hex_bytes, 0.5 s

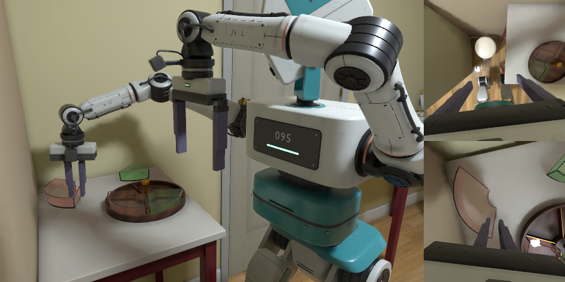R -443 434 896, -5 100 -1, 98 5 19, 24. L -29 209 614, 0 100 0, -61 0 79, 128. Base. Camera 471, 0 28 96, 100 0 0

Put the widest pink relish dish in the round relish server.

801800806800800800FFF800800800800800800000800800800
